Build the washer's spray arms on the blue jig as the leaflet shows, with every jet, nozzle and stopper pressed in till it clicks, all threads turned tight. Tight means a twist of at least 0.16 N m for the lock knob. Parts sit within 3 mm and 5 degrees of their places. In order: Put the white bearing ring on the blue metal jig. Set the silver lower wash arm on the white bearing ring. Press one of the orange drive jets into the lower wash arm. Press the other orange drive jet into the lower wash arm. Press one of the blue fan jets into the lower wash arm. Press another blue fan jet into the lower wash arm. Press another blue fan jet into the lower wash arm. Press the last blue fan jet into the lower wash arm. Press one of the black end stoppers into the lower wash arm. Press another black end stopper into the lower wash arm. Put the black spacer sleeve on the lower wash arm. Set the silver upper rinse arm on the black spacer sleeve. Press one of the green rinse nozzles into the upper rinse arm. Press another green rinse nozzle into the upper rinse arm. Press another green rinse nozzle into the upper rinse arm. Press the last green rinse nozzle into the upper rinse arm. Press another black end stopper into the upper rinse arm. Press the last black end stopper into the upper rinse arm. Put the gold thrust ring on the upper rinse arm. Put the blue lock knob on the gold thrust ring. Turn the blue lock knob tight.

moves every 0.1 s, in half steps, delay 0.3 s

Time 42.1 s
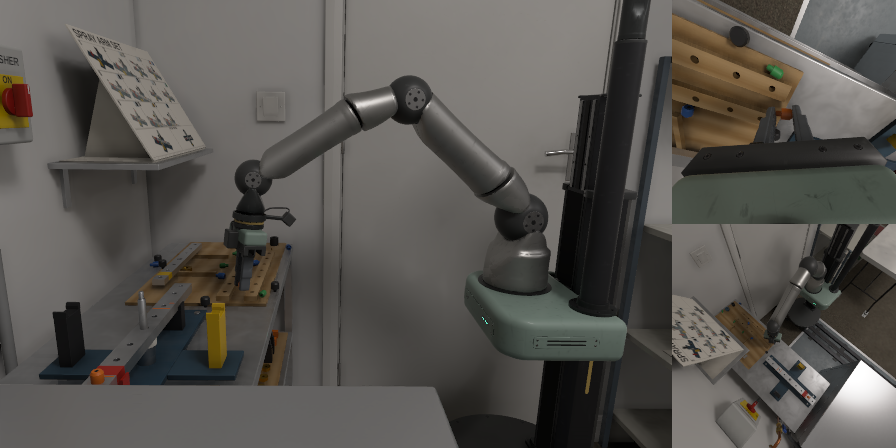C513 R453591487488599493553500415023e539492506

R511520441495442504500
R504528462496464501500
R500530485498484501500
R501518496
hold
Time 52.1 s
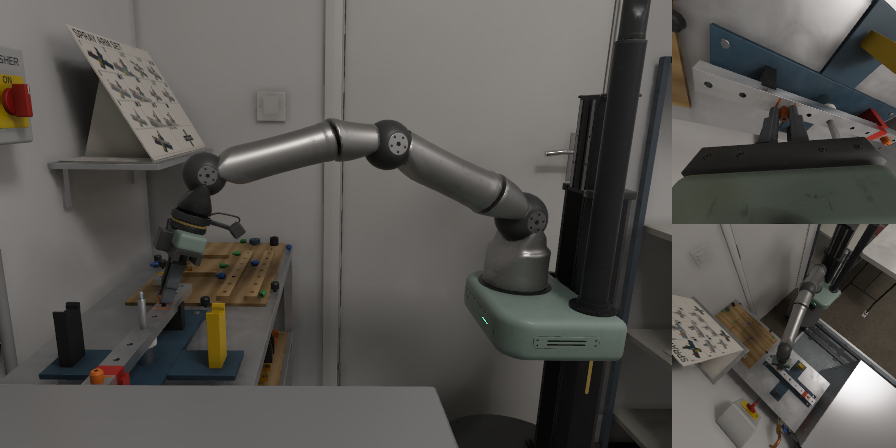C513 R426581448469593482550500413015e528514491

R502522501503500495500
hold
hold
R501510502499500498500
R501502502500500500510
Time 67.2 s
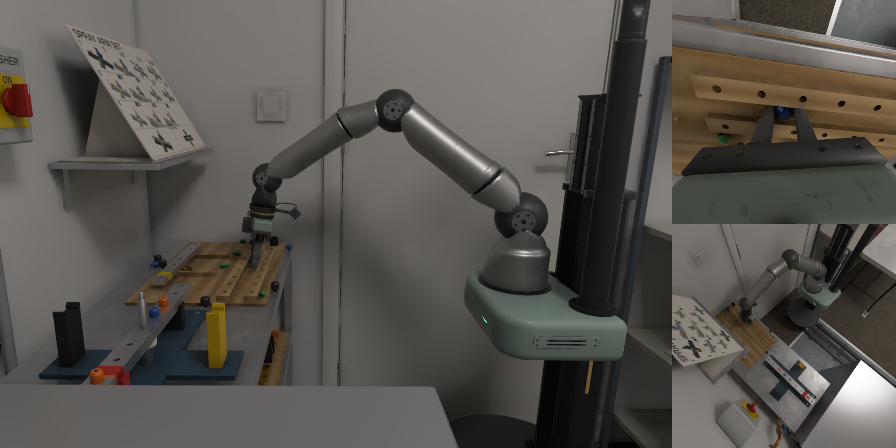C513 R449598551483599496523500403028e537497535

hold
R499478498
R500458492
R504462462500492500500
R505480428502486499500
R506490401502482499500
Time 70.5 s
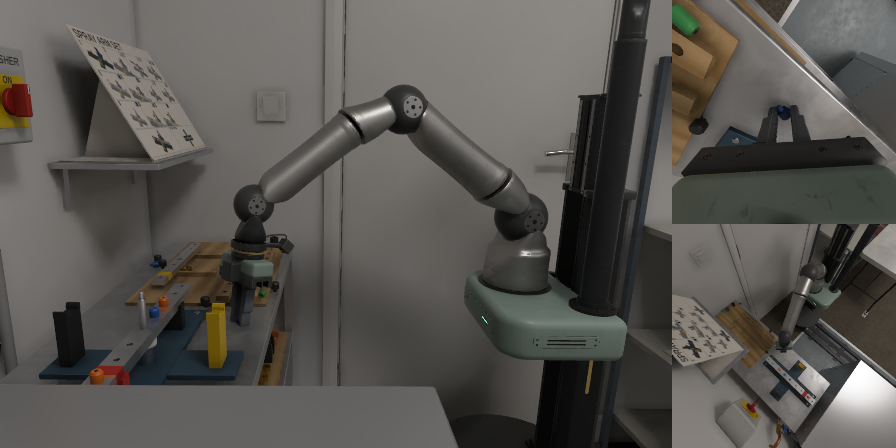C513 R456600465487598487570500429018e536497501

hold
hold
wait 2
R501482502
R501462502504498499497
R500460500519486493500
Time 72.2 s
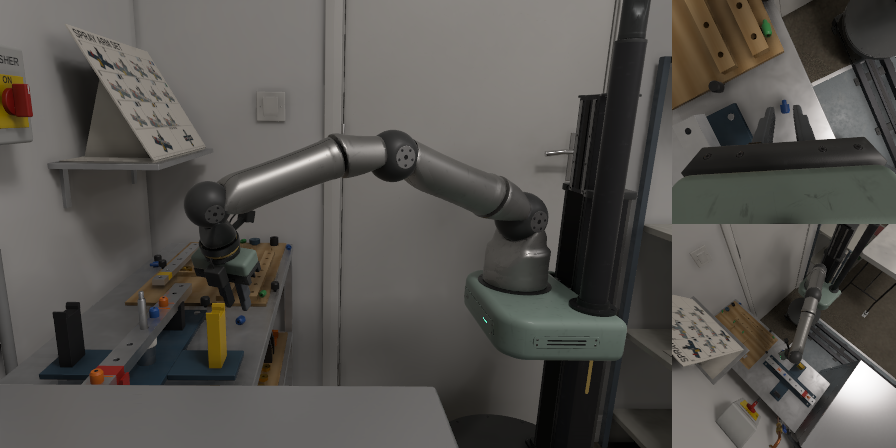C513 R456590465511592538594503465025e529519481

hold
R501514502500502500500
R499528502
R498532501500502500500
R500528500
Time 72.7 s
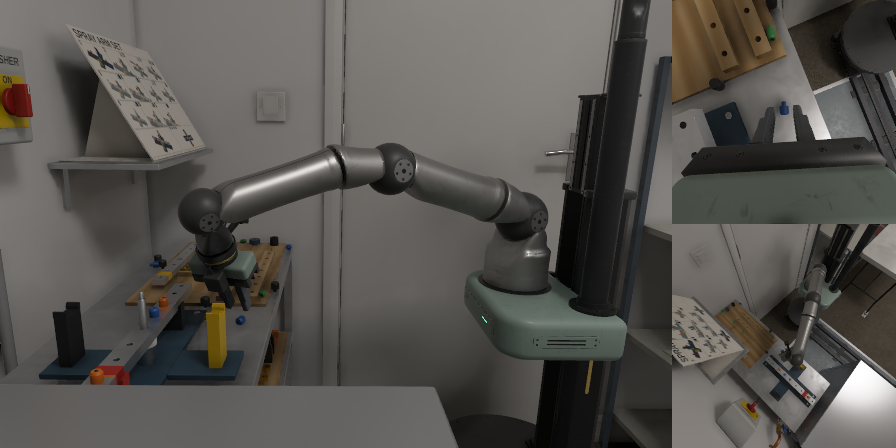C513 R456591465514588545595500470025e528525478

R500522500
R500518500
R500510500
hold
hold
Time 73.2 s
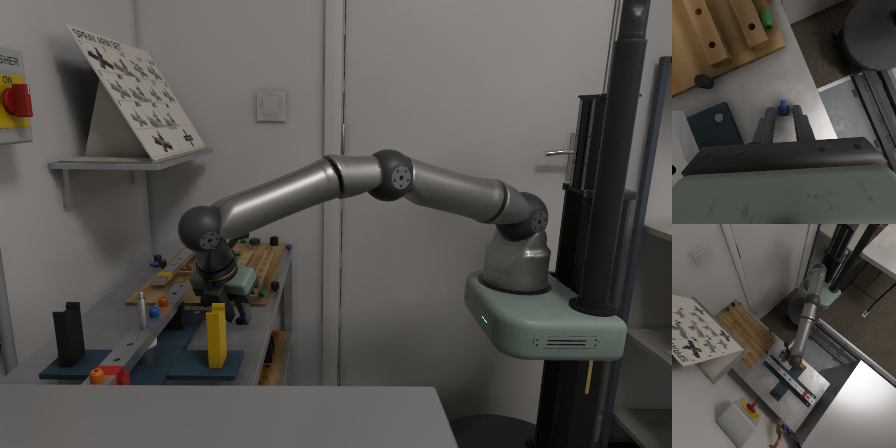C513 R456598465515588545595500469025e527528478

R500500500500500500475
hold
hold
hold
hold
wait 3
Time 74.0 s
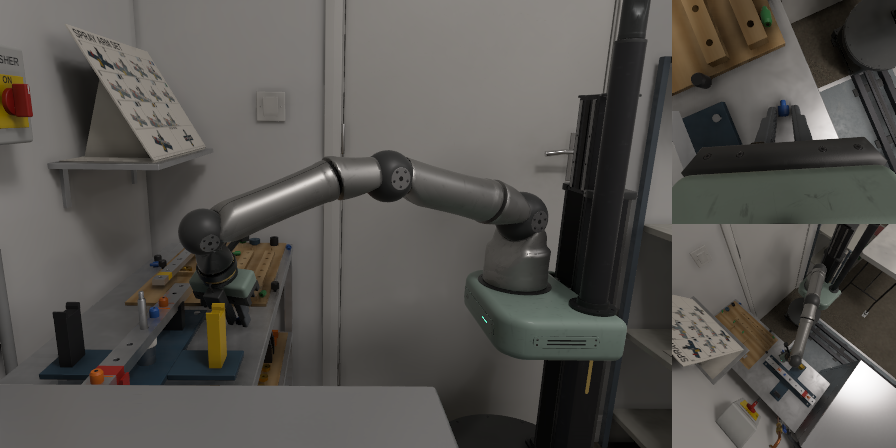C513 R456599465515588545595500469014e527529478

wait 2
R500478500
R499452498499500502500
R495432489496502507500
R490428478493506512500
R479436456485510527500
R470450438476512540500
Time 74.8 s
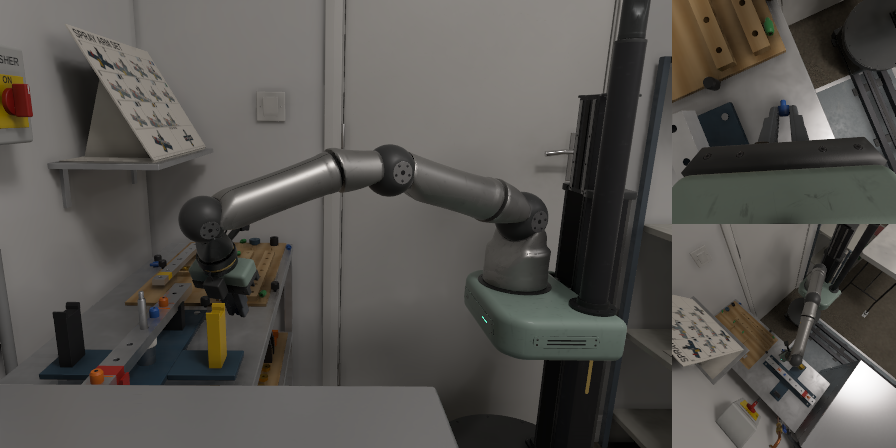C513 R456594465514589544595501469015e528526478

R467466428471516545500
R464486425467518546500
R461494421465516545500
R462494423462516542500
R464496423459516540500
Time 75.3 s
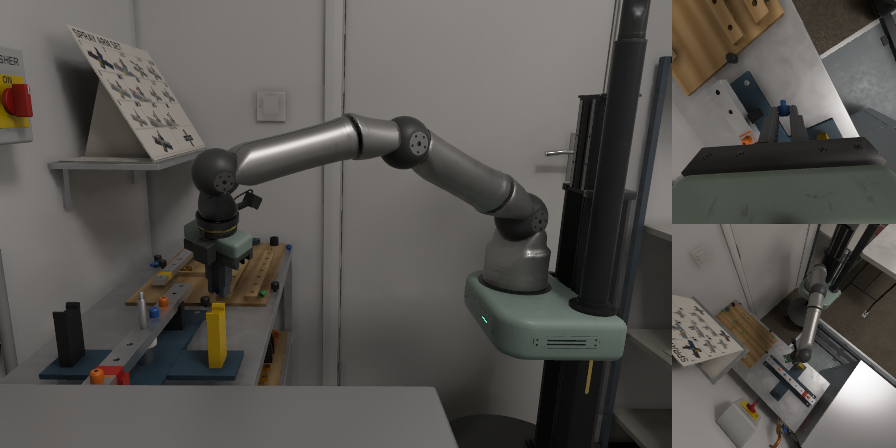C513 R449579450488596525586523455015e534513478

R464496423457516539500
R462496423454514538500
R464498423452514536500
R464498423451512534500
R464496423450510530500
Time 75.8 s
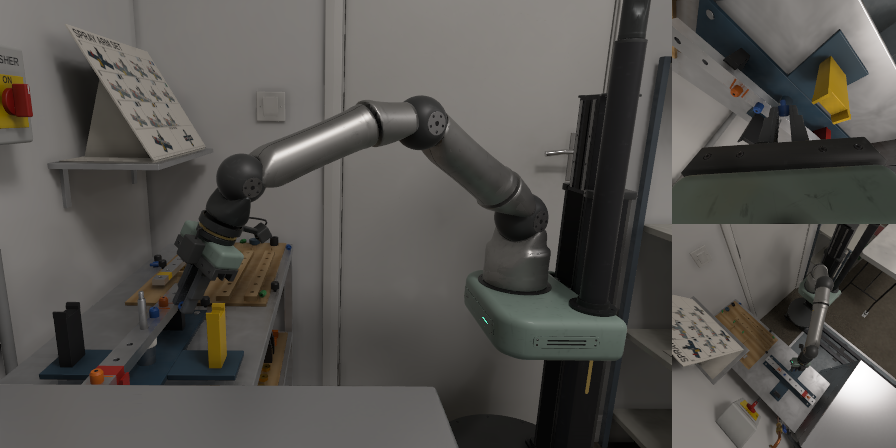C513 R438577428453588495566531432015e541503476

R463498425450508529500
R466498429449506527500
R472500443458504522500
R480500460471502514500
R490500478484500509500
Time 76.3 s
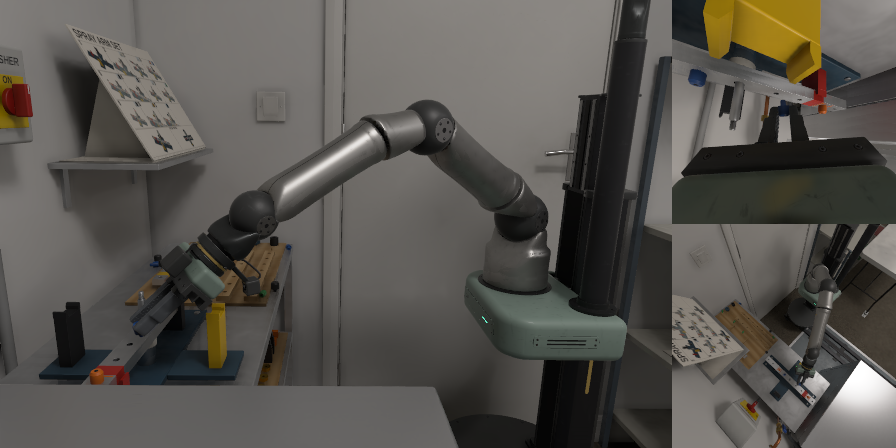C513 R429576407429561465551512415015e543505471

hold
hold
hold
R500512500
R499522498
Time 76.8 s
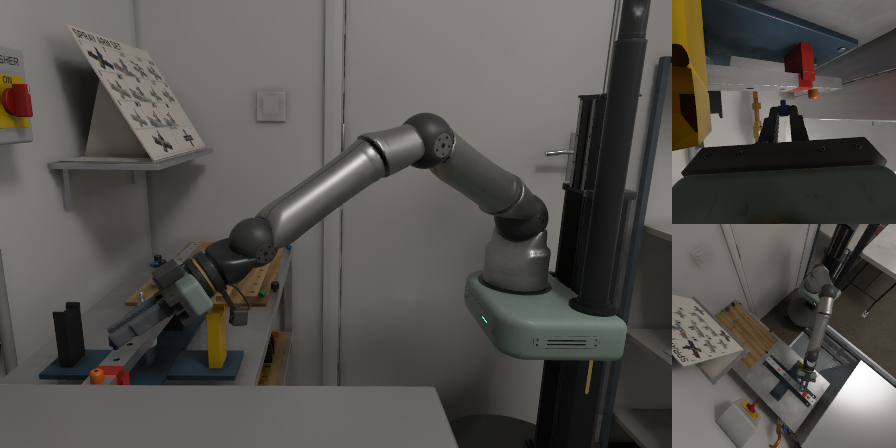C513 R425575400423547456550500413015e542511467

R499522498
R502514499
R502512499
R500516500
R501520502501500498500
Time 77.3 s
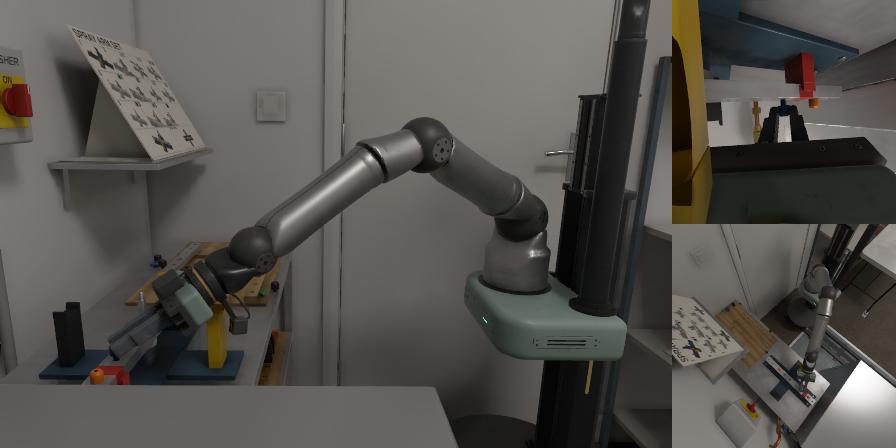C513 R425579400423546456550500413015e541513466

R501526502503500495500
R502532501
R502534501
R502528501503500495500
hold
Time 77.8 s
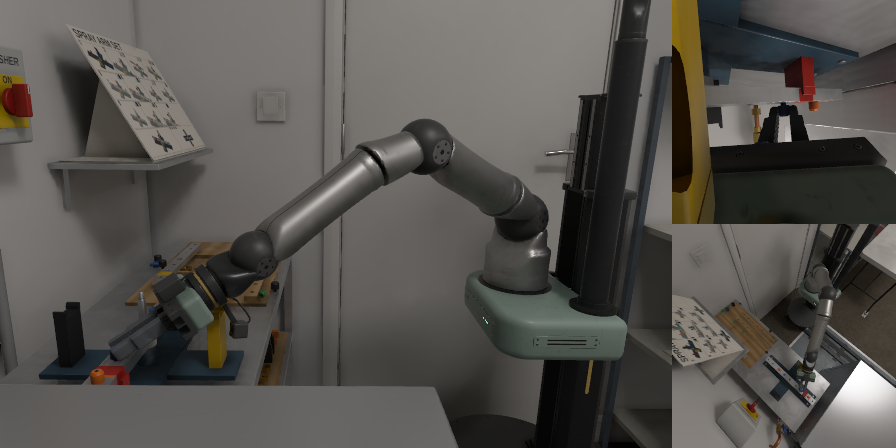C513 R425580400423546456550500413015e541514465

hold
R501522502
R501514502503500495500
R500508500501500498500
R500502500499500498510
R500500500
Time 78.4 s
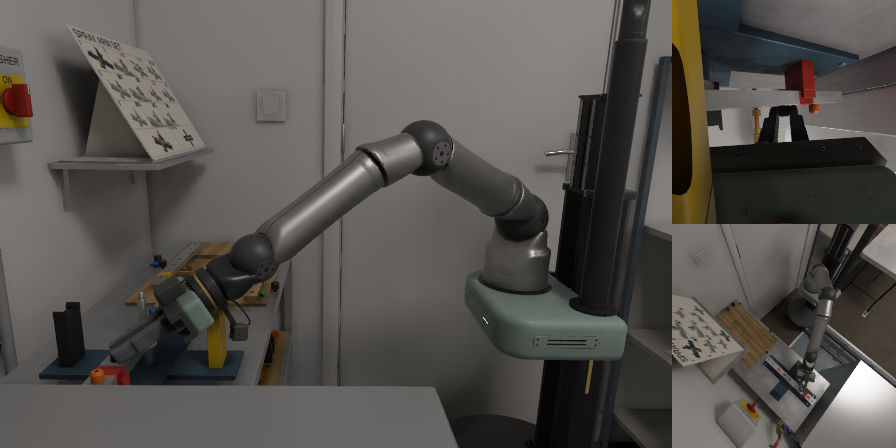C513 R425581400423546456550500413015e541514465

hold
hold
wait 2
R500480500
R502460501
R515456510
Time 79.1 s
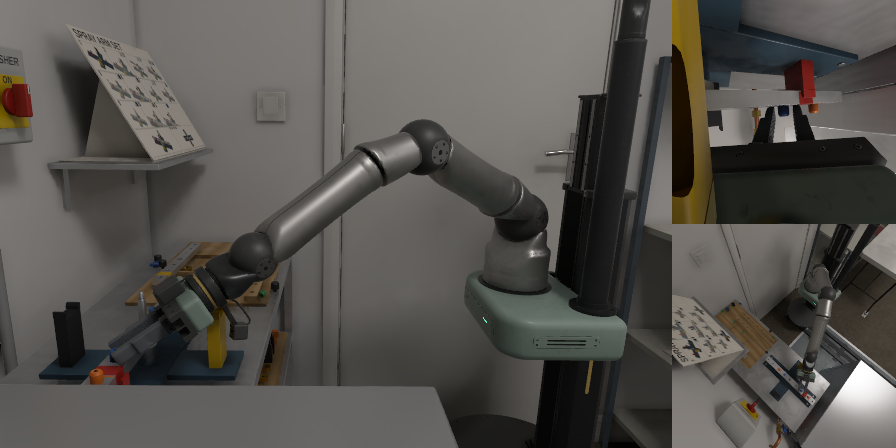C513 R425581400424547455550499413025e540514466

R531470521500502500500
R542484538496506493500
R544498560489510482500
R534508592479518469500
R529512610472526458507
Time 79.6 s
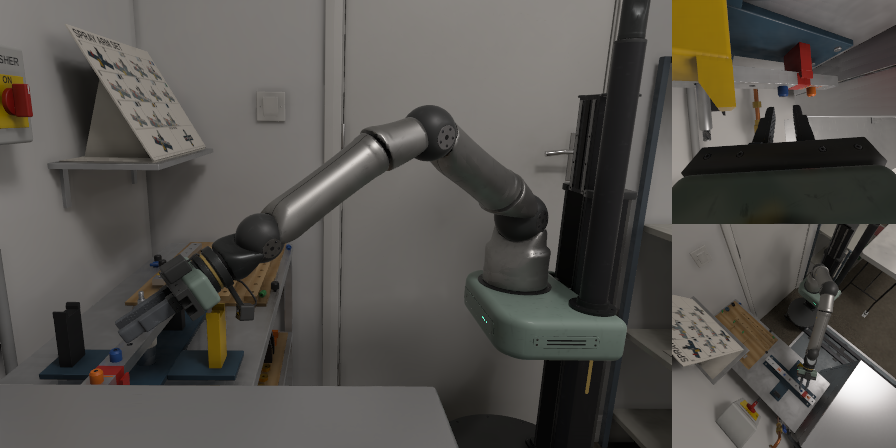C513 R427574401423546456550499413025e544506468

R525510618468532453500
R525510620470536452500
R523512620472538452500
R523514620472540452500
R522512623474542453500
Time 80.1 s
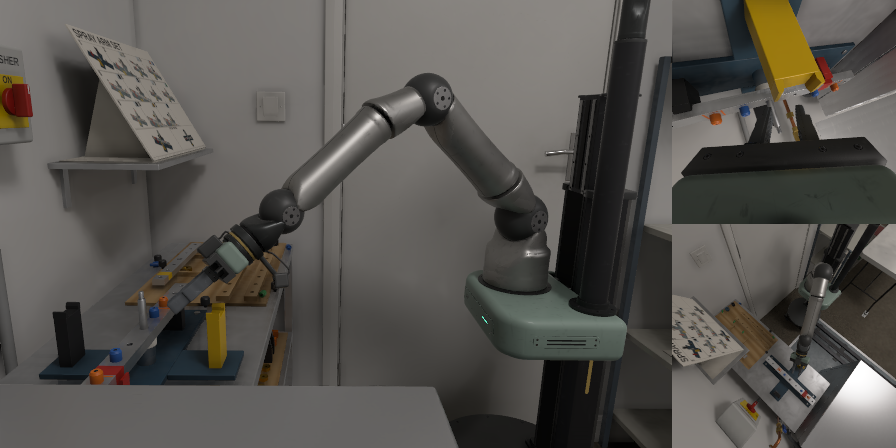C513 R438575427431560459526469409032e545491489

R524512622477544455500
R524512622479546456500
R523512620482548457500
R524512622484550457500
R524514622486552458500
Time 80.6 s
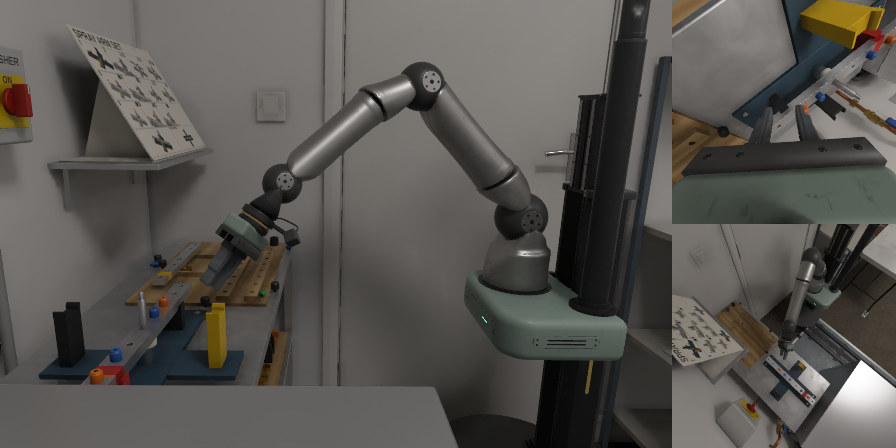C513 R444577457445576466478447418032e547485510

R521512621489554461500
R521512621492554463500
R524512622494556462500
R523512620498556463500
R523512618501556466500
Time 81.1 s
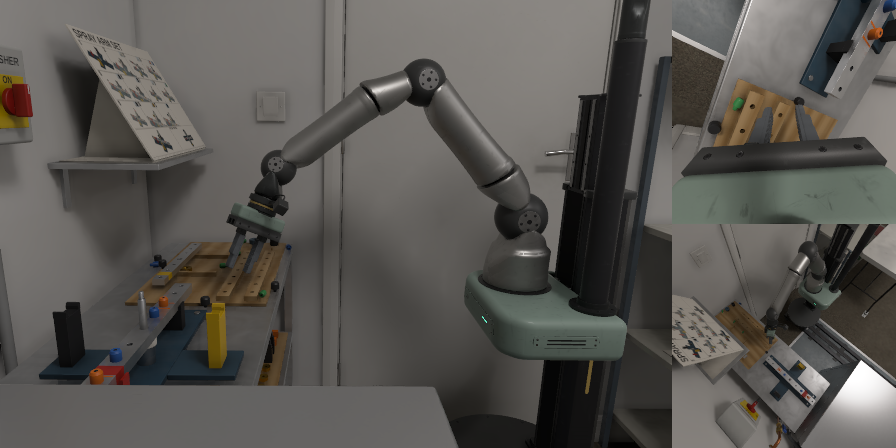C513 R450581491464590474425456450032e549482517

R524514622504558468500
R524512622506558469500
R523514620508558469500
R523514620510560470500
R523512620513560473500
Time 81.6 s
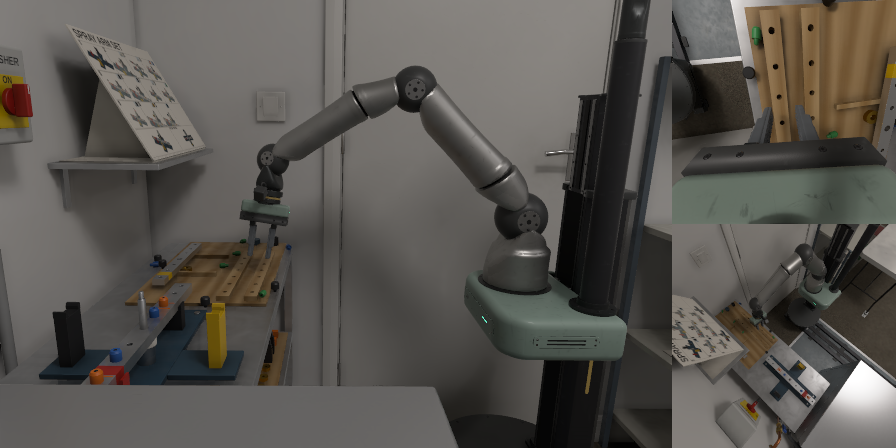C513 R457584528488598486401488507032e544486521

R523512620516560475500
R524512622518558476500
R524514622523558477500
R524512616523556479500
R520512602522550483500
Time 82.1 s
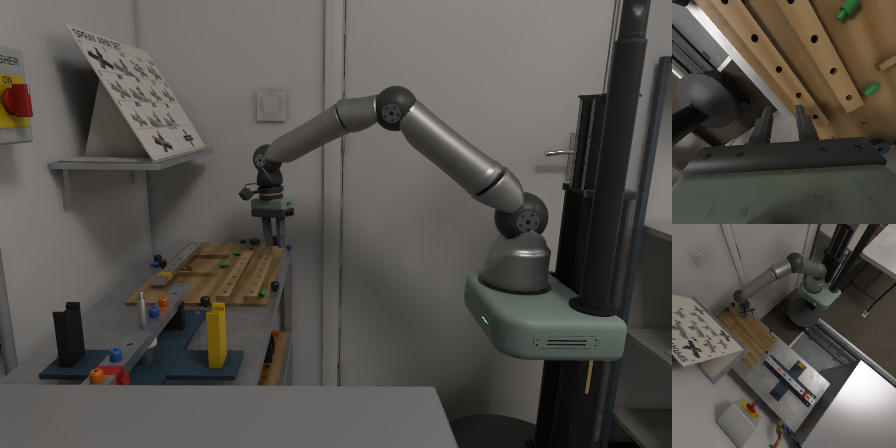C513 R463587558508600496417509555032e535498527

R518510586522542488500
R513506563518530489500
R508504545512520492500
R504502522
R502502508502502499500
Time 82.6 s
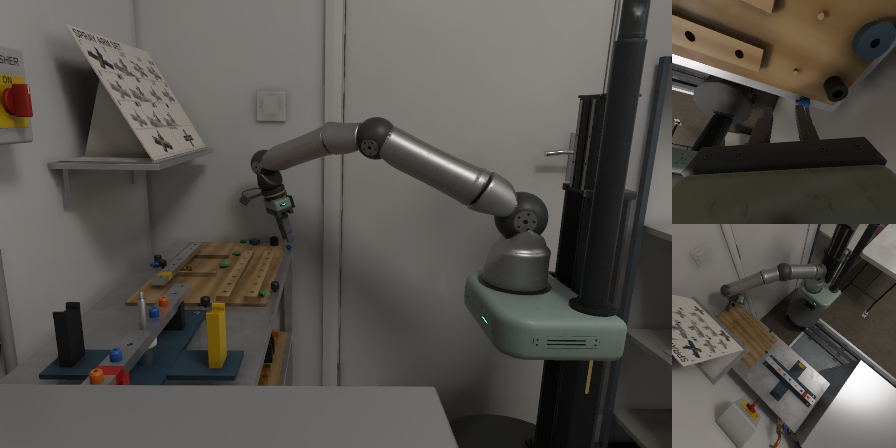C513 R469590589527596507458506591032e526515538

hold
hold
R500514500
R501526502500502500500
R501530502
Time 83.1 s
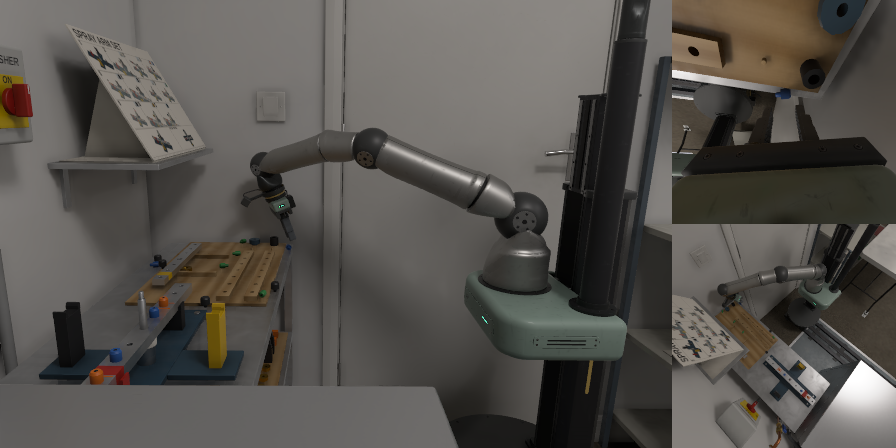C513 R471591597533594510471500596032e525520541

R500528500
R499524498
R500518500
R500508500
hold
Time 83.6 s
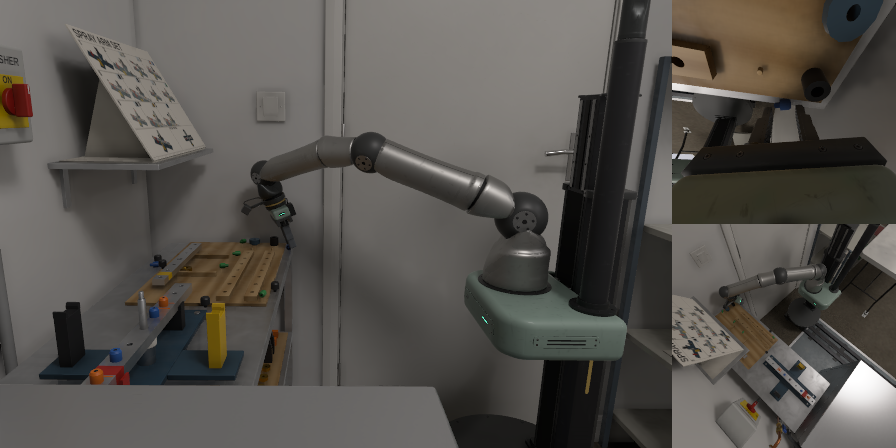C513 R471598598533594510472500596032e524522541

R500500500500500500469
hold
hold
hold
hold
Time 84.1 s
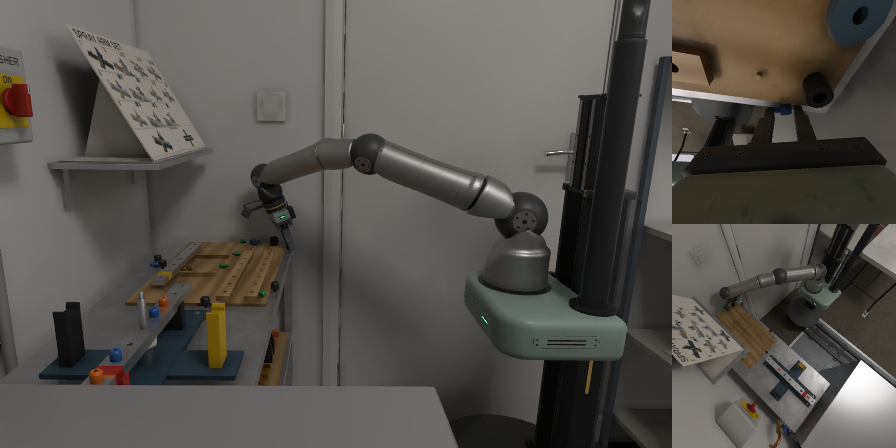C513 R471600598533594510472500596027e523523541

hold
R499478498
R500454494498496501500
R498440478492482502500
R494444456484464502500
R491462430476444503500
R490486411472430504500
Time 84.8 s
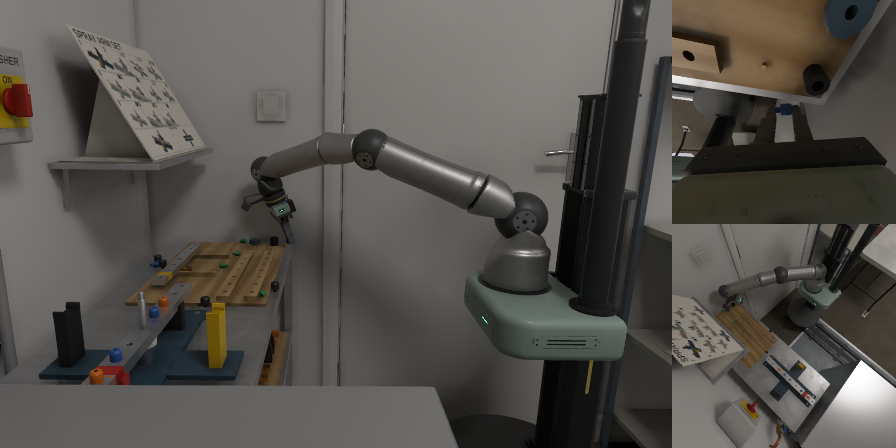C513 R471595597533594510470500596022e524520541

R488500404470426504500e524452475
R488502404471424506500
R488502406471422508500
R487502402474422509500
R488504404474422511500
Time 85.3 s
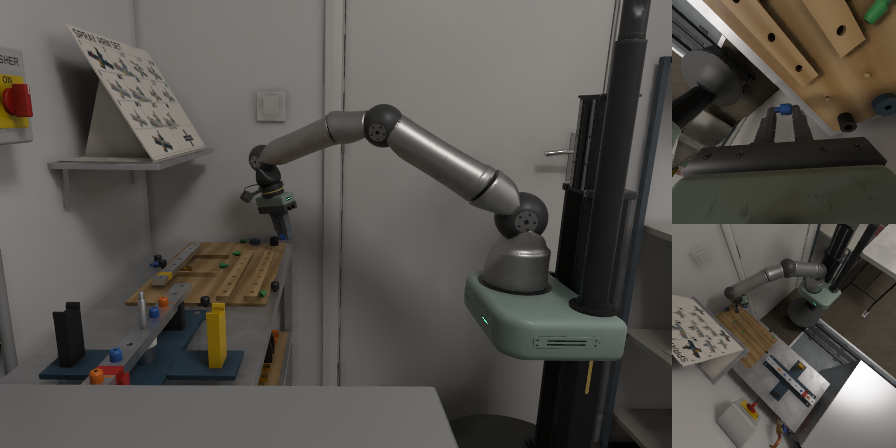C513 R469587577526597504425517564022e530506533

R488504404477422513500
R488502406479422514500
R488502404480422516500
R488502406482422517500
R488504406484422517500
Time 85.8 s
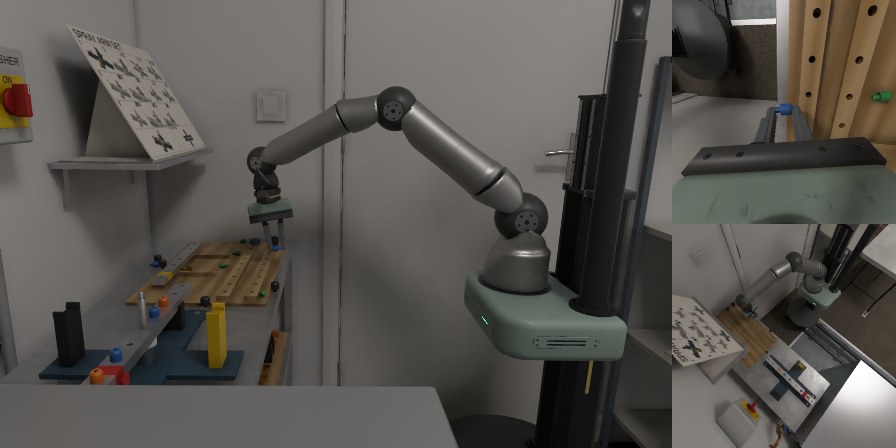C513 R465588548515599495403514482022e536496528

R488502404484422519500
R488504404485422521500
R490502403487420522500
R488502406490420524500
R488502406492422525500
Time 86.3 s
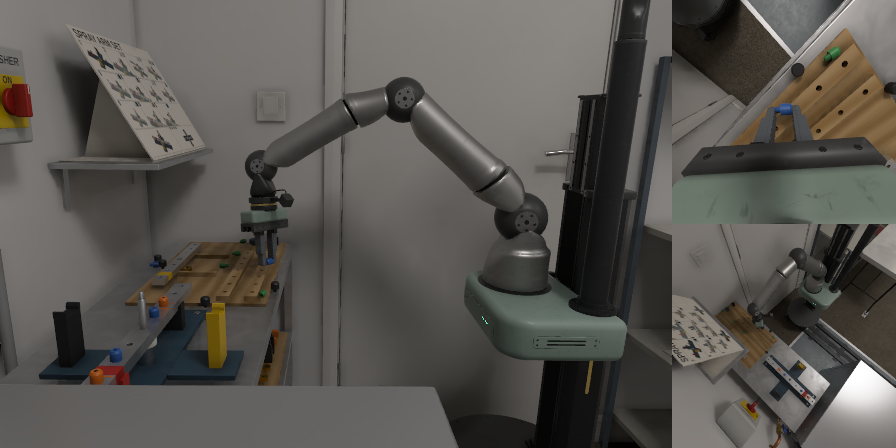C513 R462589521505599487442492419022e540491525

R488504406495424526500
R488504404495422528500
R488504404495422528500
R488502404498424530500
R488504406500426531500
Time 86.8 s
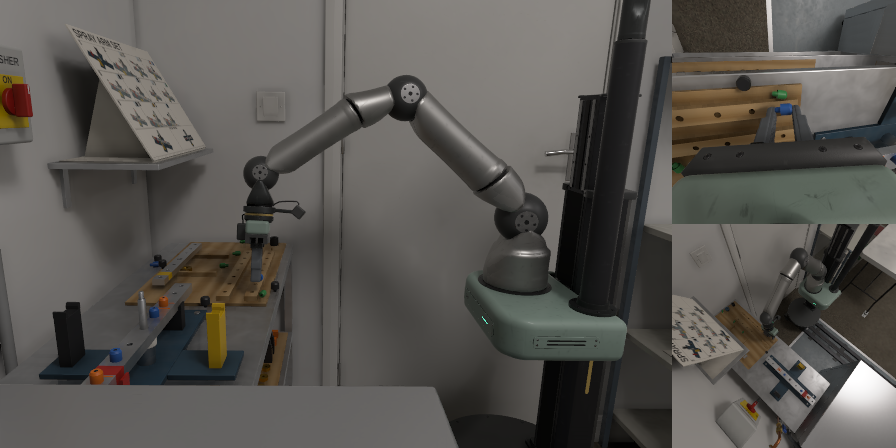C513 R459589494495598479517480403022e541490523

R490512411502430531500
R489518424501440527500
R493526454500462516500
R497532482500484508500
R500522494
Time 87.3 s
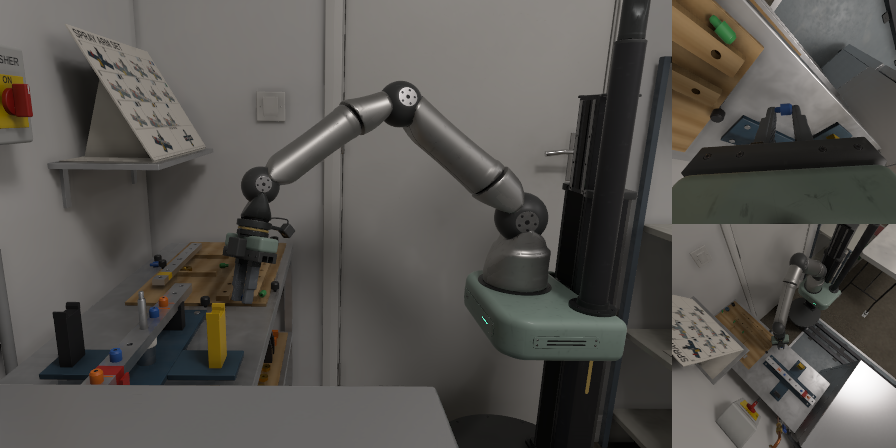C513 R456592469485595472579494440022e537494520

hold
hold
hold
R501506502
R501512502
R498516501
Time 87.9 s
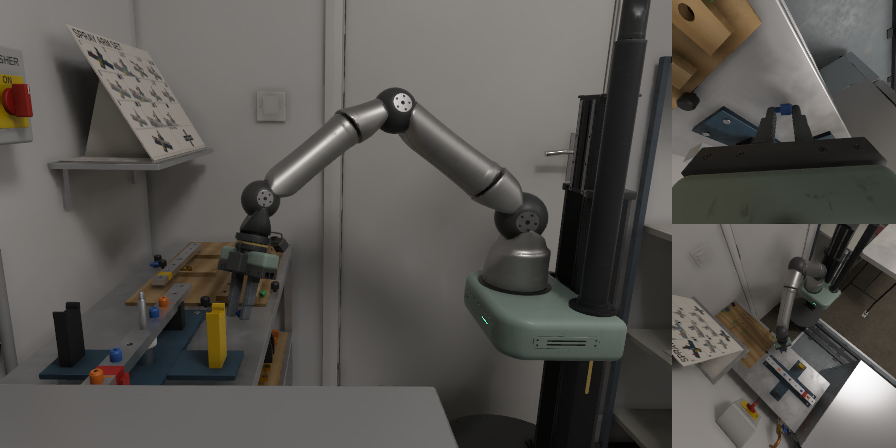C513 R455597464483594470586499450022e534497519

R500514500
hold
hold
hold
R500500500500500500510
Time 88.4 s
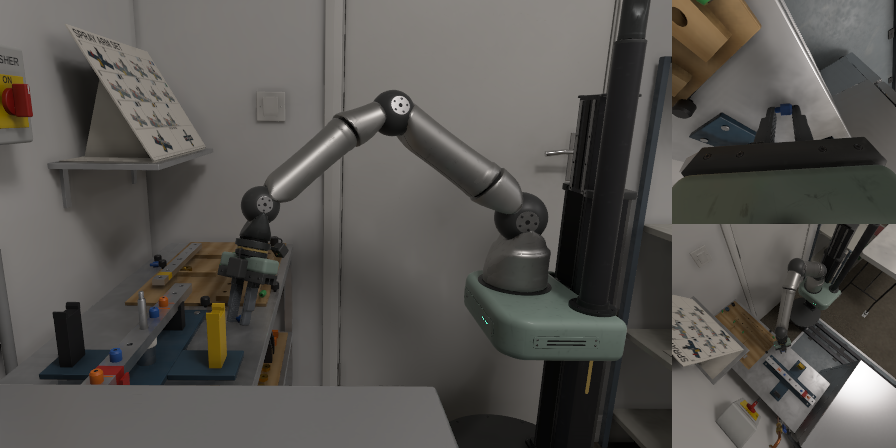C513 R455600464483594470586499450022e533499519

R500500500500500500509
hold
hold
hold
hold
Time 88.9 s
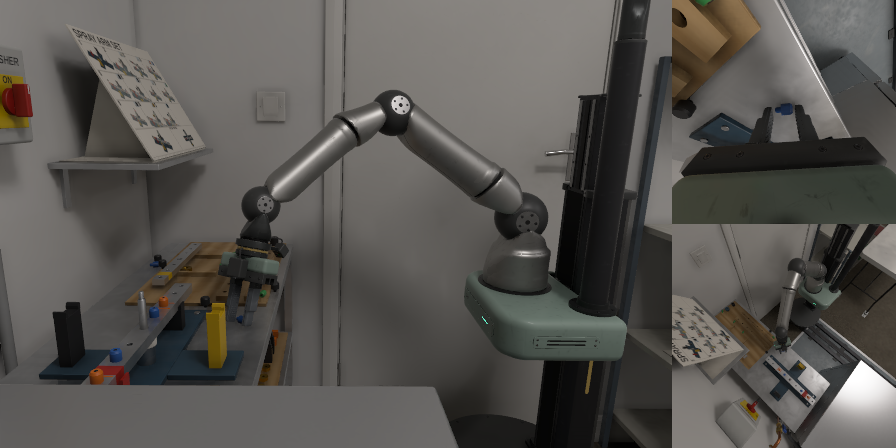C513 R455600464483594470586499450031e533499519

hold
hold
R500480500
R500460500502498501500
R500452500513486515500
R500458500525472530494
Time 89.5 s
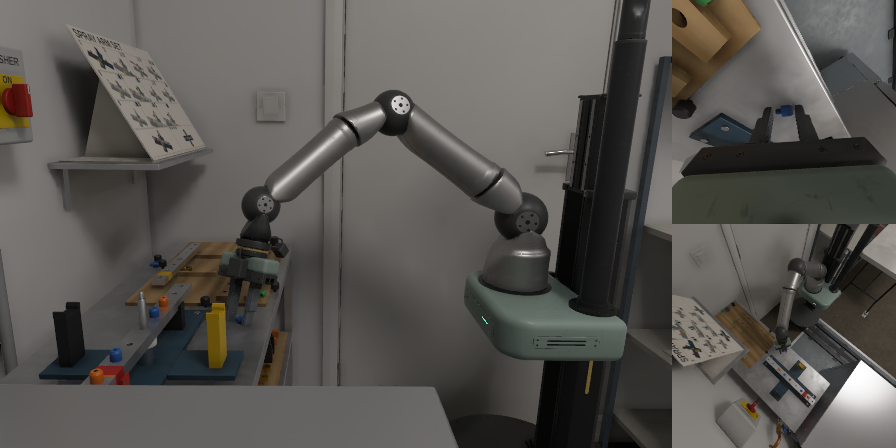C513 R455600464483594470586499450031e533499519

R501470502533464536500
R501484502537462537500
R501490502543462536500
R502494501547462535500e537474432
R502498501548464530500
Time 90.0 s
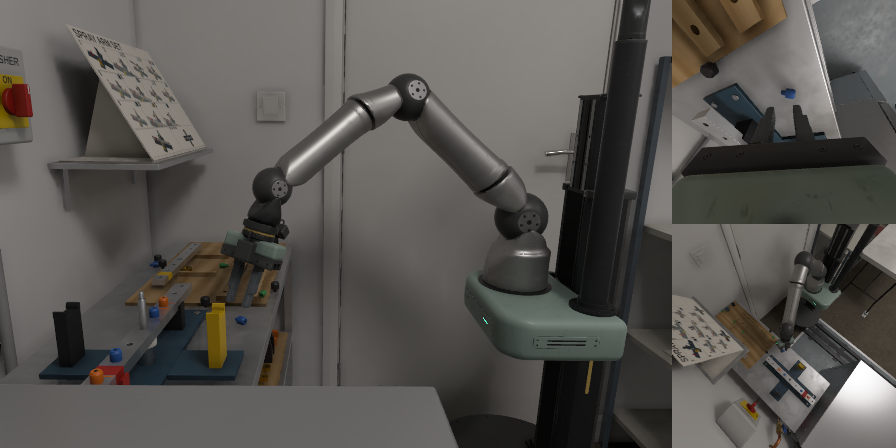C513 R455589465470593481592523468025e541489514

R501500502551466527500
R502500499555468526500
R502500501556468524500
R501502502560472521500
R501504502561474518500
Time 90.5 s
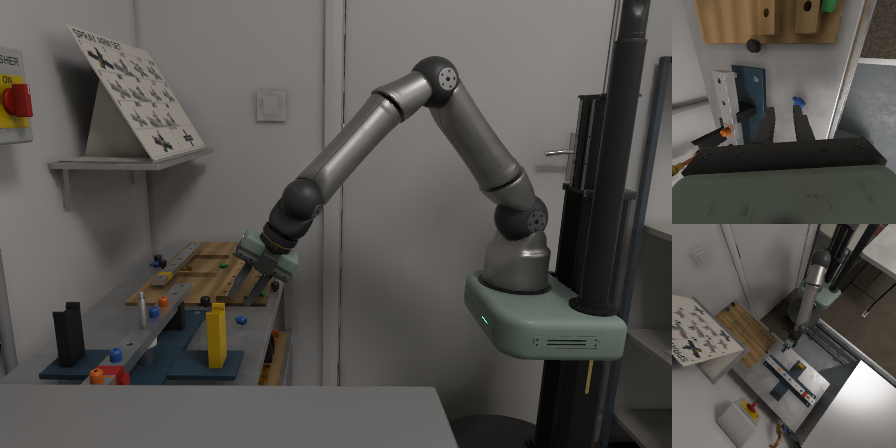C513 R456588465445583505582554519025e551483495

R500502500563476516500
R501504502564480513500
R500506500565484509500
R502504499562486508500
R502504501554490506500
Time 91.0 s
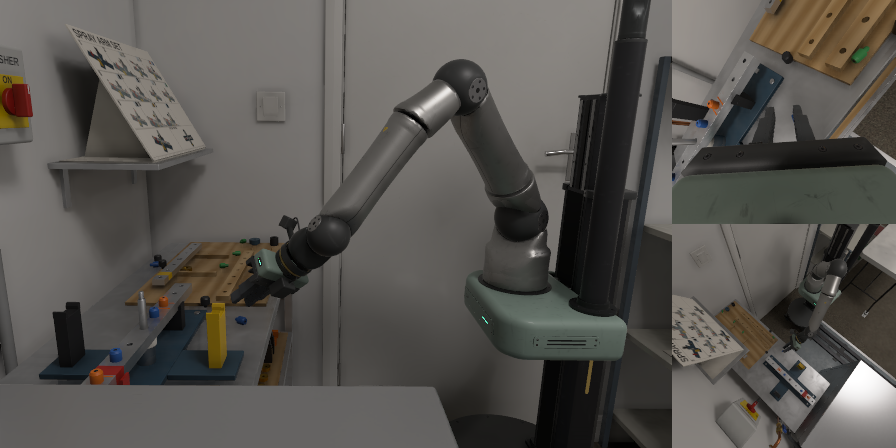C513 R456588466426561528560542568025e558488474

R502504501543494505500
R501502502523498502500
hold
hold
hold
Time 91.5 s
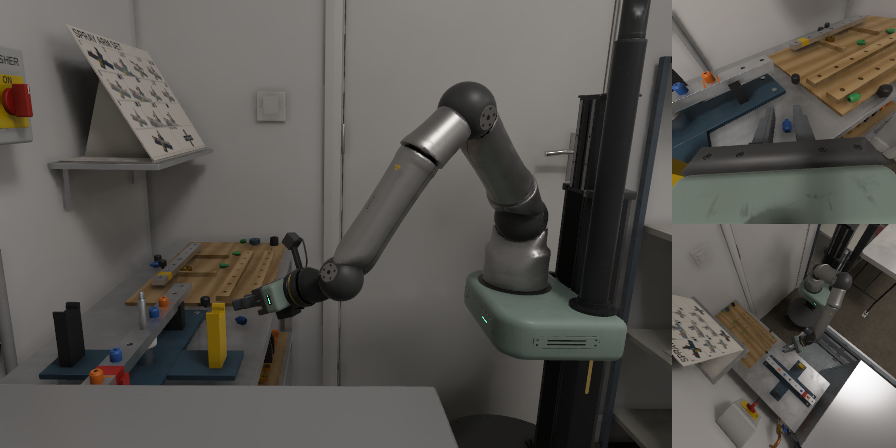C513 R456589466418536545549503587025e558499460

R500514500
R498528501
R498532501501500502500
R500528500
R500522500
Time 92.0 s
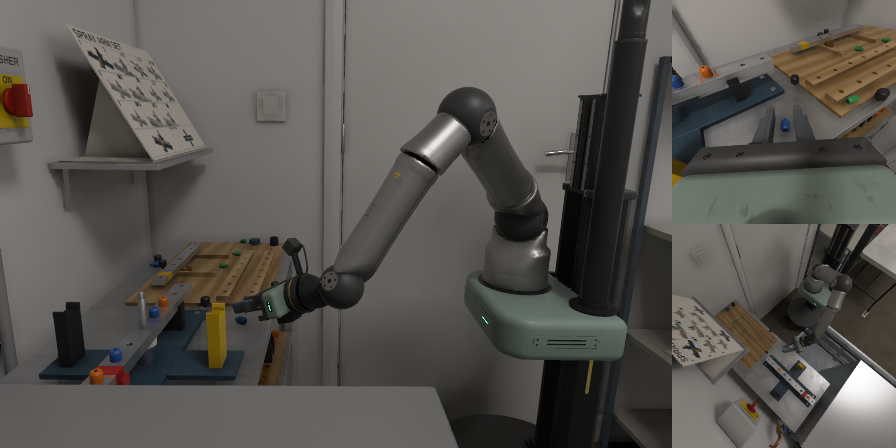C513 R456592466418535546549500587025e558500459

R500518500
R500510500
hold
hold
R500500500500500500475
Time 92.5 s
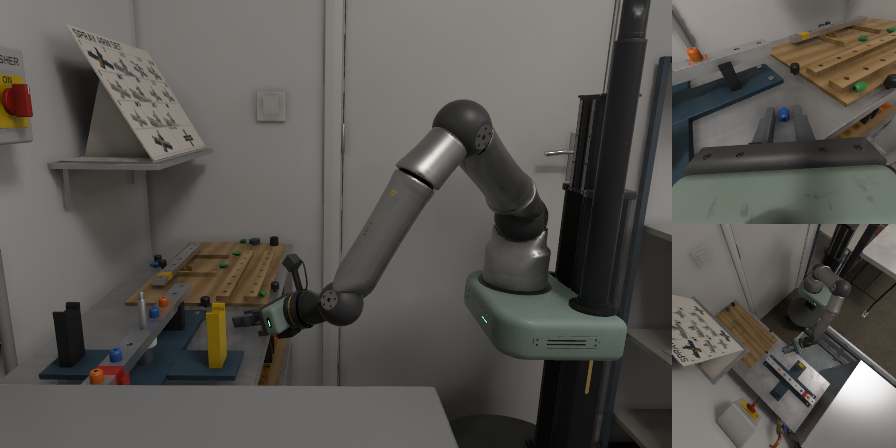C513 R456598466418534546549500587025e555505457

hold
hold
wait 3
R500478500498500499500
R498458501492502500500
R487454499471506500500
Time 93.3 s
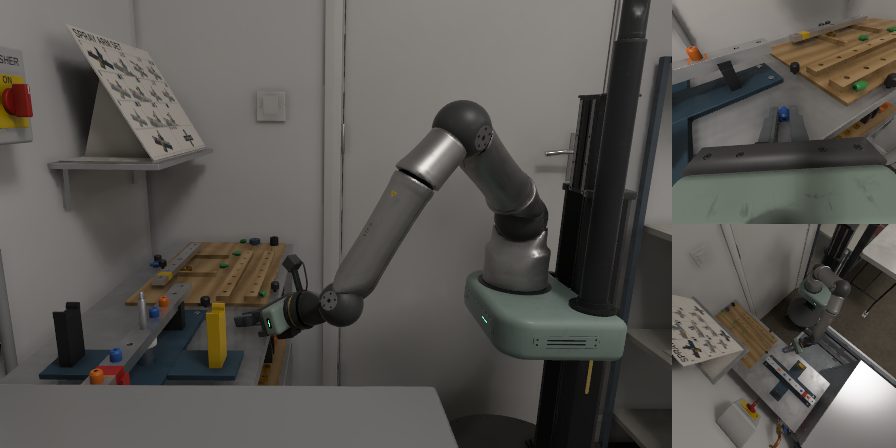C513 R456598466418534546549500587015e555506456

R474462497448510498500
R466466499434514495500
R466474497430518495500
R466478497431522492500
R468480496433524490500
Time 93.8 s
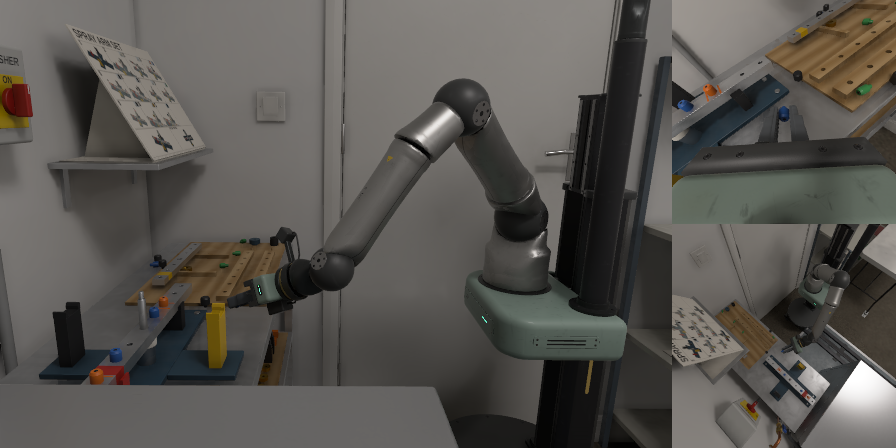C513 R452588466421547540554524580015e556496464

R466478497436526487500
R466478497437530484500
R466478497438532480500
R468478496440534477500
R468478498443538474500
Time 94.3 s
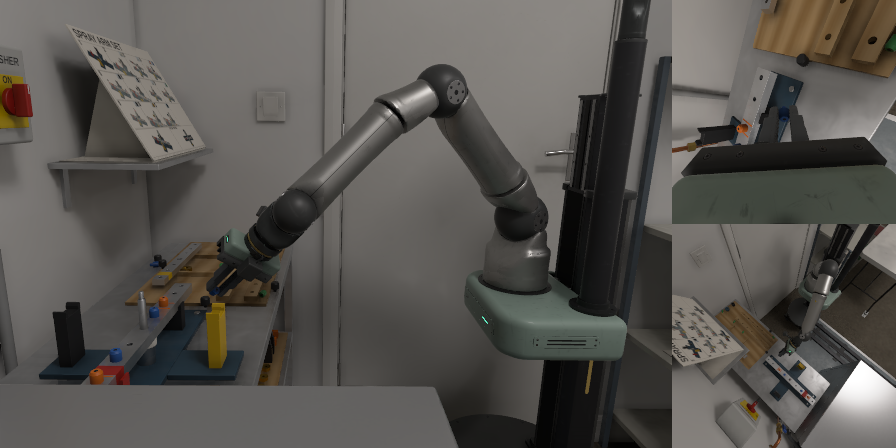C513 R443582465434573518573557537015e551489483

R468480496446538471500
R466482497450540468500
R466482499453542465500
R468488496456542462500
R470496496463540463500
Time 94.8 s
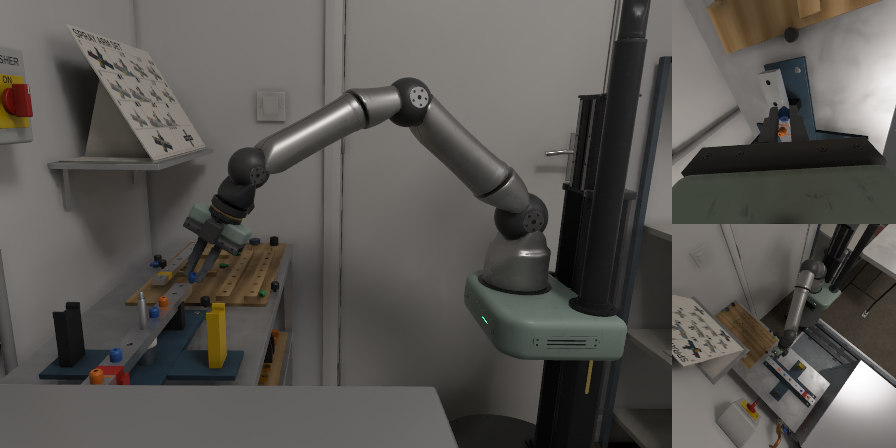C513 R434576464455589493588542478015e539493503

R479514498474530474500
R489526499486516485500
R496520499494506493500
R498510499499502498500
R500500500
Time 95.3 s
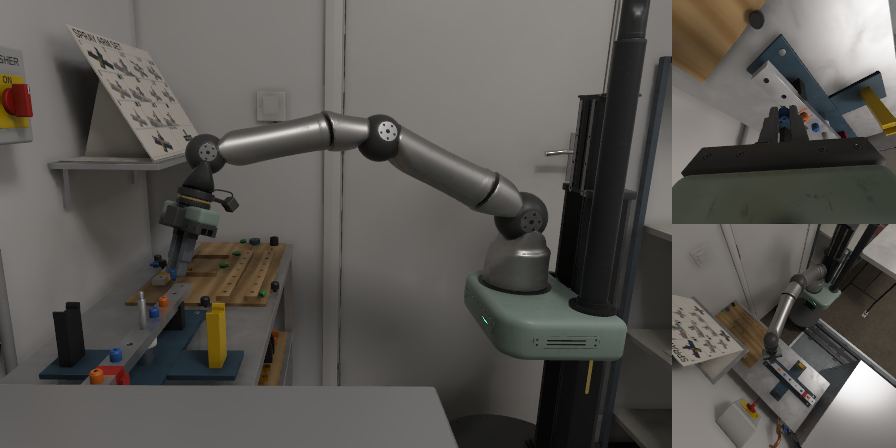C513 R426575463478594473580502441015e525512508

hold
R500502500
R502512499
R502522499
R501520502
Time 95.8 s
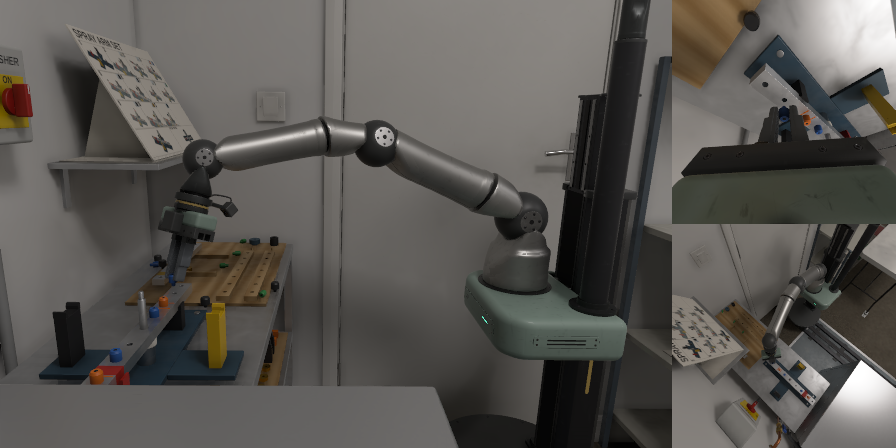C513 R426577463479594473579500439015e524515507

R500516500
R502514499498500499500
R502518501
R502524501499500496500
R502528501
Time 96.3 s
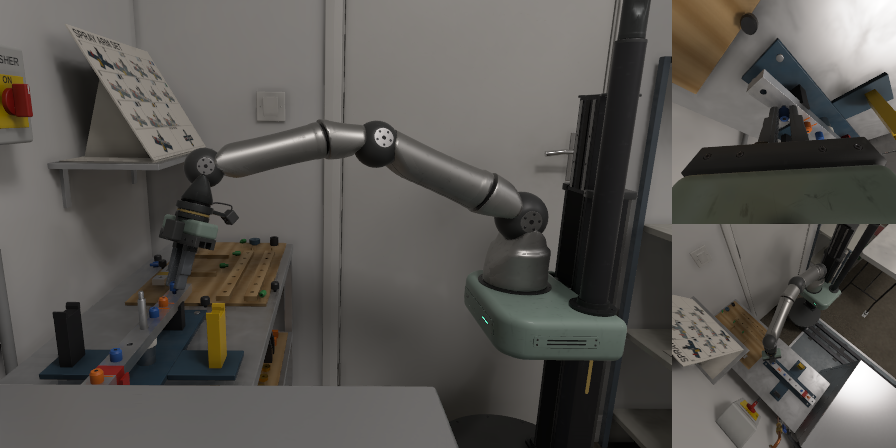C513 R426581463479594472579500439015e524515508

R502528501
hold
hold
R502510499504500499500
R502500499506500498510
R500500500504500499500
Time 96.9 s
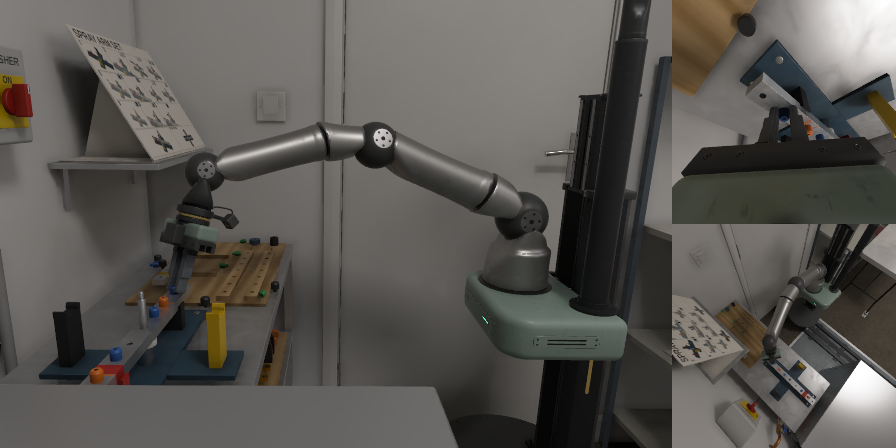C513 R426583463479593471579499439015e523516509

R500498500
hold
hold
hold
R500480500
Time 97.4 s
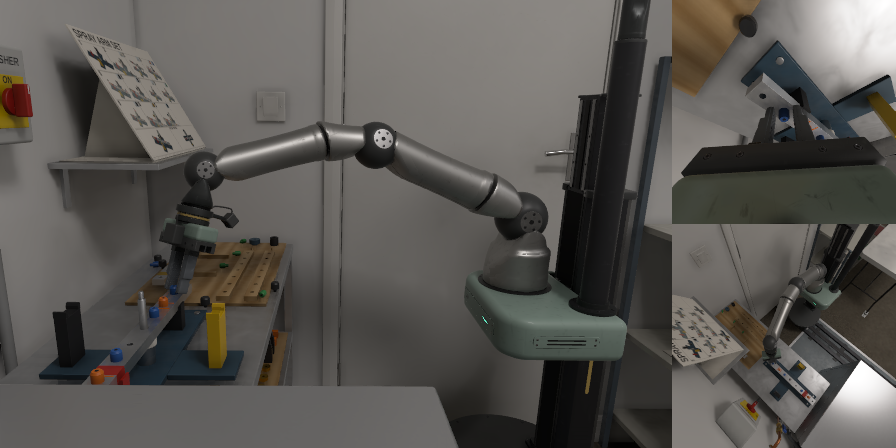C513 R426583463479594473579500439025e524516508

R497462503
R488460524499506504500
R479474550498512509500
R466490578497520511500
R454506596496526514500
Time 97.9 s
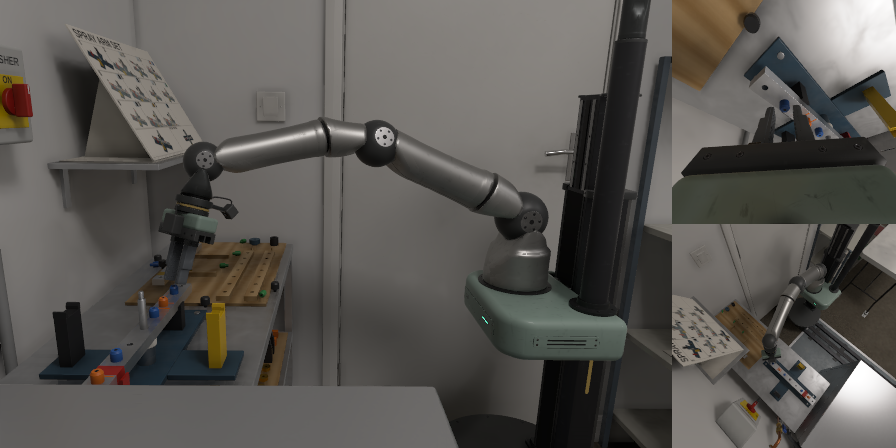C513 R426577464478594473579501439025e524515508

R448512606495526518500
R449510608493526519500
R451512607491526519500
R449512608491526519500
R449510608491526519500
